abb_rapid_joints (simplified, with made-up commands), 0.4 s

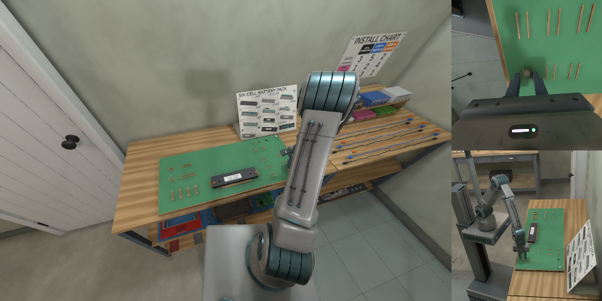R joints 14 35 -17 116 18 32 31, 460 -209 51, 0 0 -100, 97 26 0, 27. Torso joints 551. Base. Camera 2 148 720, 66 -1 -75, -2 -100 0
MoveAbsJ [13.8,34.6,-17.0,116.1,18.4,31.7,31.4], v10, fine, tool0;
g_MoveTo 27.0;
Set_torso [550.7];
Set_base [0.0,0.0,0.0];

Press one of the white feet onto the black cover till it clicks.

MoveAbsJ [13.8,35.2,-16.7,116.1,18.7,31.1,31.4], v10, fine, tool0;
